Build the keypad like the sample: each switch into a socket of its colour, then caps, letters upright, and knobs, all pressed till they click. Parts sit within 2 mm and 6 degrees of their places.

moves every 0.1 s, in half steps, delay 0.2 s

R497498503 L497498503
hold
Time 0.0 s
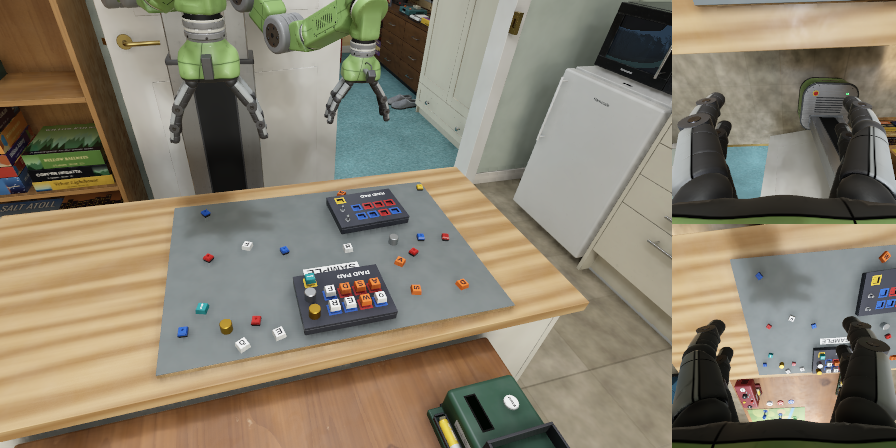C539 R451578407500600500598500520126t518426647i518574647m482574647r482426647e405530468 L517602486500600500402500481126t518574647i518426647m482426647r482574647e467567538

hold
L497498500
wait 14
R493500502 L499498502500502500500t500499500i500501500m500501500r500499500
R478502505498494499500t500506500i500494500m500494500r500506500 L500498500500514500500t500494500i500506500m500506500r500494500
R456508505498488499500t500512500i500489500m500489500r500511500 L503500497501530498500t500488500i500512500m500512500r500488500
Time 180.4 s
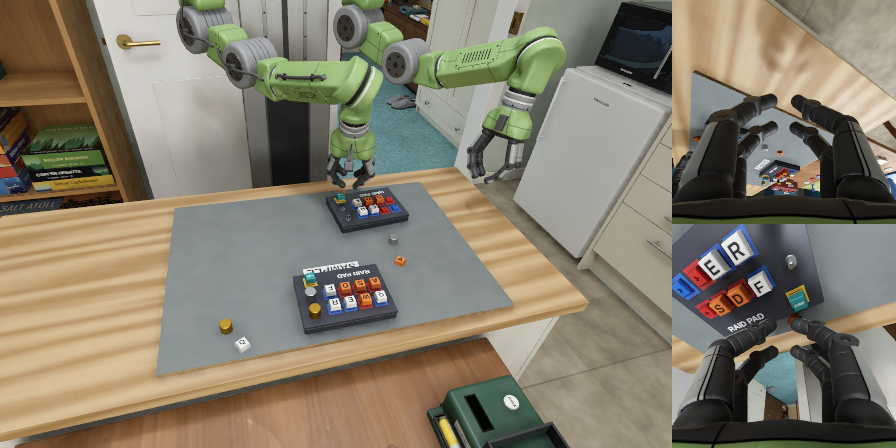C539 R511621441506595529402500520015t518485647i518515646m482515646r482485647e450573476 L587611432483597484569500428014t518515647i518485647m482485647r482515647e545570495

R491524523500528500500
R493526513500514500500
R497524506
R498516502
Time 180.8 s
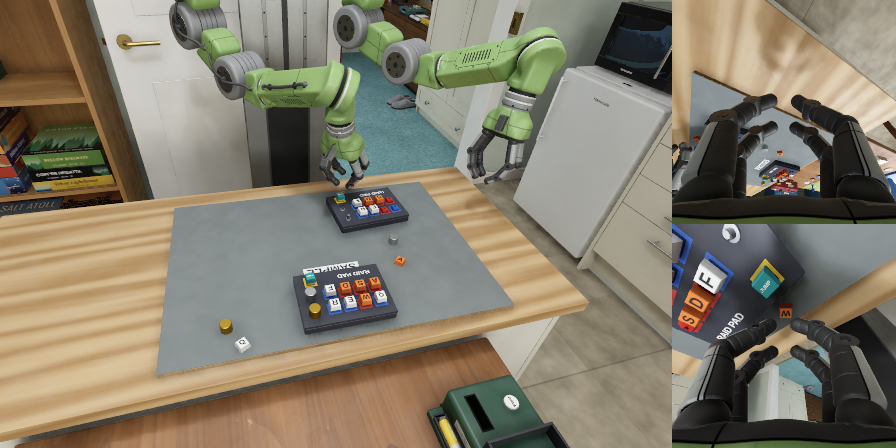C539 R509626446514595527410500545015t518485647i518515646m482515646r482485647e444580481 L587611432482597484569500428014t518515647i518485647m482485647r482515647e545570495

R498508502
hold
R498500502
hold
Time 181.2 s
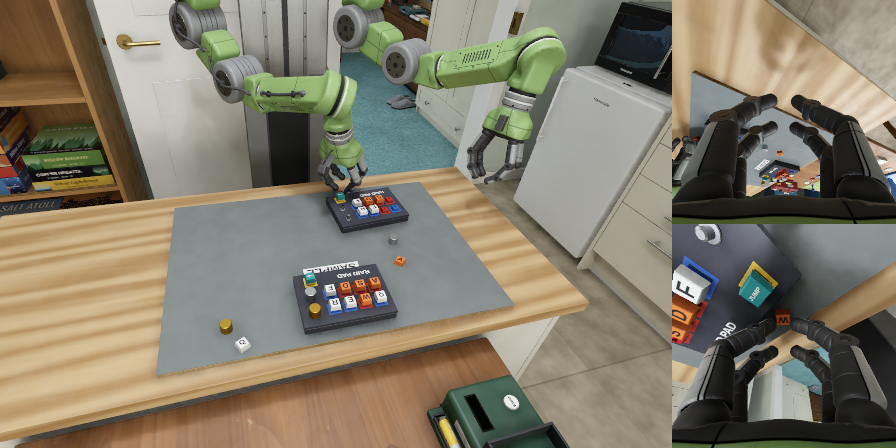C539 R509629447514595528411500545015t518485647i518515646m482515646r482485647e444581481 L587611432483597484569500428014t518515647i518485647m482485647r482515647e545570495

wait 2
R498500502t500505500i500496500m500495500r500505500
R496502501500498500500
Rt500505500i500496500r500505500
Rt500505500i500495500m500495500r500505500
Rt500501500i500495500m500495500r500505500
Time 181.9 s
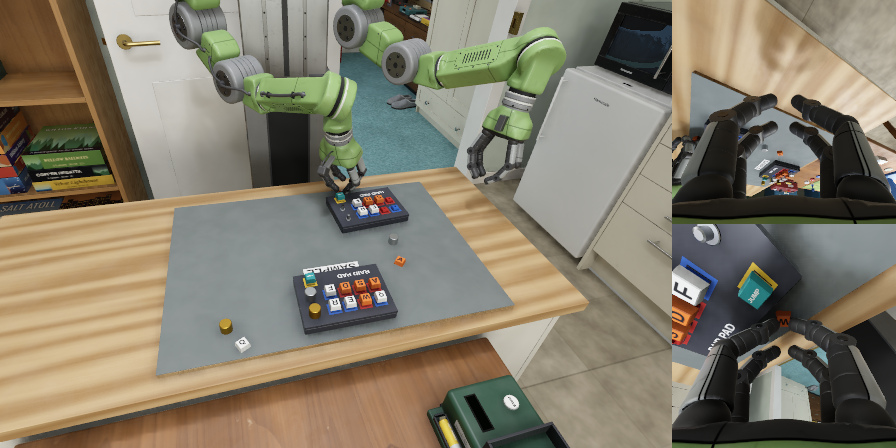C539 R509630447513595528410500544007t518489647i518512646m482511647r482489647e444581481 L587611432483597484569500428014t518515647i518485647m482485647r482515647e545570495

Ri500501500m500495500r500505500
Rt500503499i500496499m500497499r500504499
Rt500510496i500488495m500489494r500511494
Rt500515493i500480490m500481489r500519489
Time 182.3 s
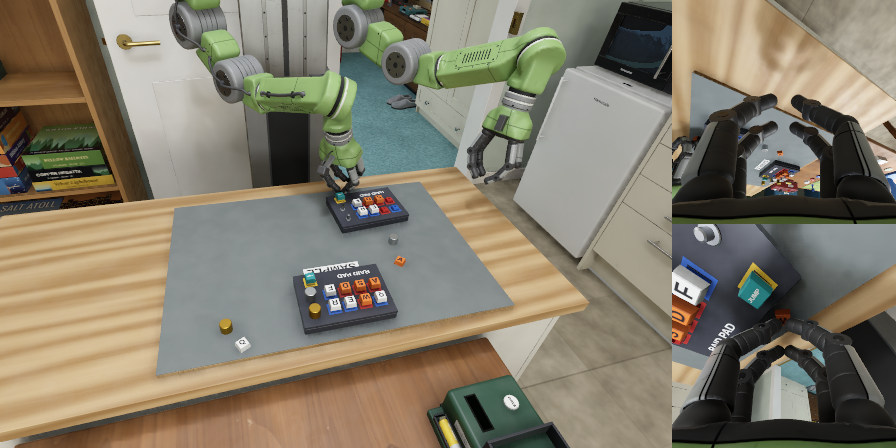C539 R509630447513595528410500544003t518491647i518510646m482507647r482493647e444581481 L587611432483597484569500428014t518515647i518485647m482485647r482515647e545570495

R498498502t500516492i500477488m500479488r500521488
R498490502
R500478500500504498500t500514493i500480490m500483491r500517491
R507470495500520498500t500509496i500487494m500490495r500510495
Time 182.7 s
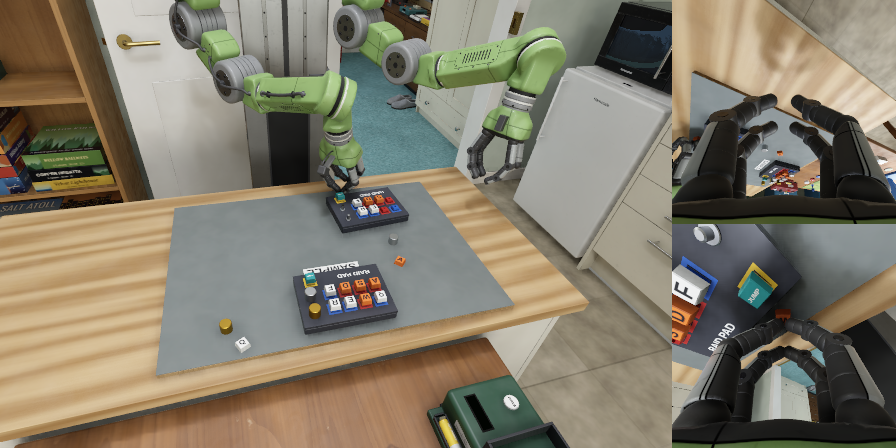C539 R509629447513595528410500544000t518493646i518509647m482505645r482495646e444581481 L587611432483597484569500428014t518515647i518485647m482485647r482515647e545570495

R515468487500540500500t500507497i500489495m500492496r500508496
R523470478500558500500
R530474473500570500500
R532478472500578500500t500509496i500487494m500489495r500511495
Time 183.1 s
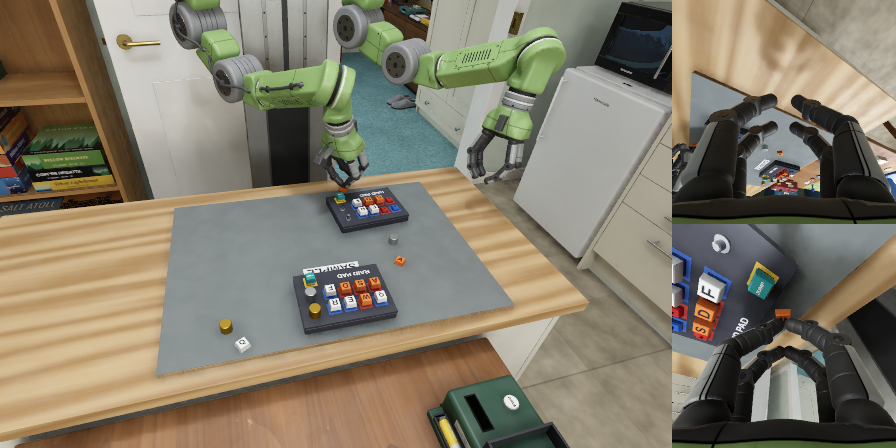C539 R513623443521595523426500567001t518493646i518509647m482506645r482494646e445581480 L587611432483597484569500428014t518515647i518485647m482485647r482515647e545570495

R530482469500580500500t500510495i500485493m500487494r500513494
R528484469498580500500t500512494i500483491m500485492r500515492
R527486468498580500500t500514493i500480490m500483491r500517491
R525488468500580500500t500515493i500478489m500481490r500519490
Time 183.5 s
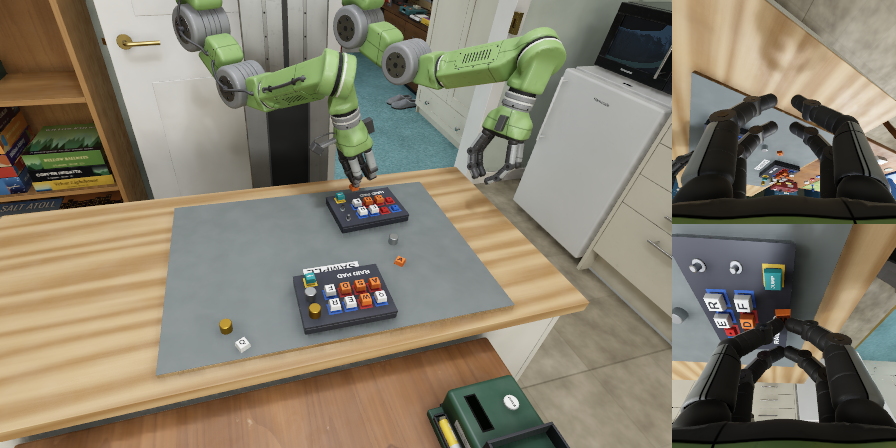C539 R521619435530595505482500598000t518493646i518509647m482506645r482495645e447584480 L587611432483597484569500428014t518515647i518485647m482485647r482515647e545570495

R525490468500580498500t500516492i500477488m500480489r500520489
R524492470500580500500
R522492470500580500500t500513493i500480489m500483491r500517491
R522494470498576500500t500515492i500478488m500481490r500519489
